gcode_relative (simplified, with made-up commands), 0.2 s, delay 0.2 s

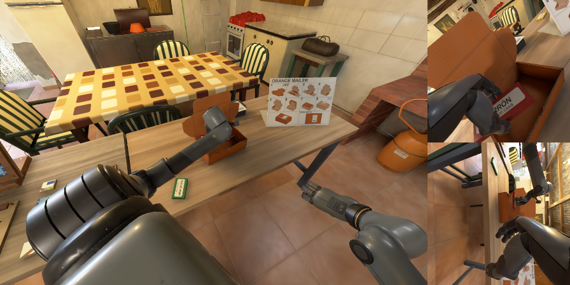R 541 -69 144, 67 8 -74, -11 99 1, 59, tips 17 9 123, 27 84 125, 6 85 125, -16 85 121. L 560 425 130, 0 -1 -100, -67 -75 1, 49, tips 16 -11 124, 26 -77 125, 6 -77 124, -15 -76 121. Base. Head 40 46. Camera 112 53 681, 53 45 -72, 65 -76 0

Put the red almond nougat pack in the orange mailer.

T1 G91 G1 X0.0 Y0.0 Z0.0 A0.0 B0.0 C0.0 S58.7
T2 G91 G1 X15.0 Y-2.1 Z-35.4 A0.2 B0.0 C3.3 S34.2
